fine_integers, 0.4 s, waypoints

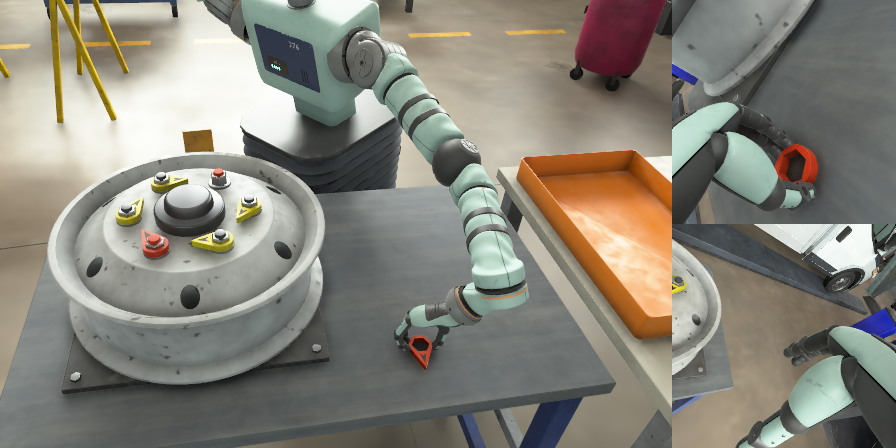R 455 -105 469, 0 0 -100, 100 0 0, 81, tips 13 -10 103, 18 89 104, 3 90 105. L 451 628 13, 0 0 -100, -56 83 0, 34, tips 13 -15 105, 18 -61 105, 3 -62 105. Base. Camera 1041 890 783, -61 -48 -63, -64 76 4
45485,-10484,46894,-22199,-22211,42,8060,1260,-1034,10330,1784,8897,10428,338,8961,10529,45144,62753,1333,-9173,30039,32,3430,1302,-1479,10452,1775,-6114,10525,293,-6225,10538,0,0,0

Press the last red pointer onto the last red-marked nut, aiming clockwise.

45502,-10464,46893,-22200,-22211,41,8060,1258,-1031,10331,1785,8896,10429,337,8961,10529,45332,62048,5654,-9161,30005,-87,1974,1297,-2355,10313,1780,-5578,10413,390,-5896,10428,-1,-1,-4
